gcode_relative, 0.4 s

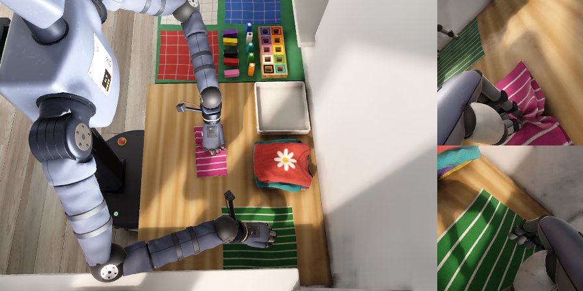R 535 -378 815, -1 0 -100, 100 0 -1, 84, tips 15 -2 125, 21 96 126, 4 96 125, -13 97 122, -28 96 107. L 391 -66 792, 1 0 -100, -3 100 0, 0, tips 15 -37 125, 22 -51 126, 2 -51 126, -12 -47 122, -28 -49 109. Base. Camera 403 -534 1985, 2 37 -93, 100 -3 1

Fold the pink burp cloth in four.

T1 G91 G1 X0.0 Y0.0 Z0.0 A0.0 B0.0 C0.0 S83.2
T2 G91 G1 X1.7 Y0.7 Z36.9 A0.0 B0.4 C0.8 S0.0
